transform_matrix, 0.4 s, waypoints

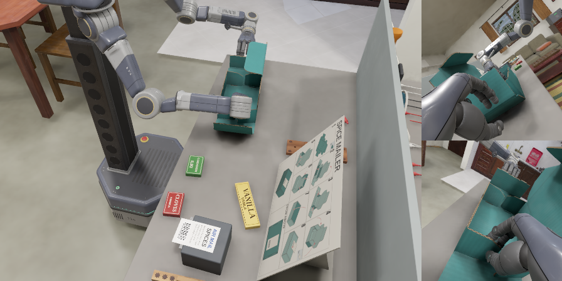R 501 -122 40, -21 22 -95, 1 98 22, 0, tips 13 45 122, 28 54 125, 4 57 124, -10 43 56, -22 42 50. L 466 207 58, 5 -67 -74, -6 74 -67, 28, tips 15 -25 124, 24 -68 125, 6 -68 126, -10 -40 66, -21 -39 59. Base. Camera 698 -1132 942, -19 67 -72, 97 26 -1
right matrix: -0.978 0.011 -0.210 0.501 -0.036 0.976 0.216 -0.122 0.207 0.218 -0.954 0.040; gripper: 0.000; thumb: 0.013 0.045 0.122; index: 0.028 0.054 0.125; middle: 0.004 0.057 0.124; ring: -0.010 0.043 0.056; little: -0.022 0.042 0.050
left matrix: -0.997 -0.055 0.054 0.466 -0.077 0.737 -0.672 0.207 -0.002 -0.674 -0.739 0.058; gripper: 0.028; thumb: 0.015 -0.025 0.124; index: 0.024 -0.068 0.125; middle: 0.006 -0.068 0.126; ring: -0.010 -0.040 0.066; little: -0.021 -0.039 0.059
base: 0.000 0.000 0.000

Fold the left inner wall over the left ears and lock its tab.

right matrix: -0.971 0.014 -0.240 0.498 -0.035 0.979 0.200 -0.123 0.238 0.203 -0.950 0.019; thumb: 0.019 0.075 0.105; index: 0.019 0.035 0.116; middle: 0.005 0.039 0.115; ring: -0.011 0.043 0.055; little: -0.021 0.041 0.051
left matrix: -0.997 -0.057 0.052 0.469 -0.077 0.737 -0.671 0.200 0.000 -0.673 -0.740 0.055; gripper: 0.027; thumb: 0.014 -0.025 0.124; index: 0.023 -0.068 0.125; middle: 0.005 -0.068 0.125; ring: -0.010 -0.041 0.065
